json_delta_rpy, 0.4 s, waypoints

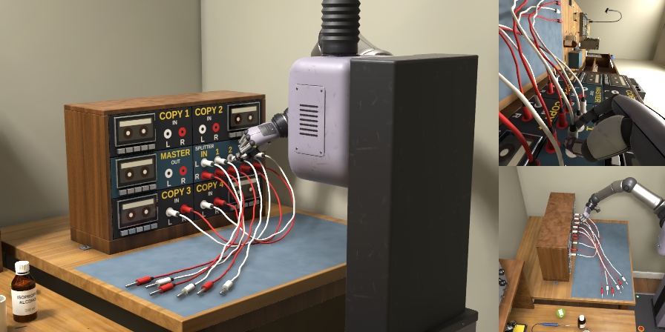R 599 -279 983, 68 19 -71, -6 98 21, 8, tips 14 27 104, 14 56 106, 6 38 53, -8 36 48. Base. Camera -802 1023 1334, 71 -68 -19, -69 -72 0

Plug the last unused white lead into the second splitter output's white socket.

{"arm": {"position": {"x": -12.8, "y": 3.0, "z": -1.1}, "rotation": {"roll": -0.1, "pitch": 0.7, "yaw": -3.3}, "grip": 0.10, "thumb": {"thumb_x": -0.9, "thumb_y": -1.6, "thumb_z": 0.0}, "index": {"index_x": -0.5, "index_y": -1.2, "index_z": -0.5}, "middle": {"middle_x": 0.0, "middle_y": -2.4, "middle_z": 7.5}, "ring": {"ring_x": 0.0, "ring_y": -1.7, "ring_z": 7.8}}, "base": {"forward": -0.1, "left": 0.0, "turn_left": 0.0}}
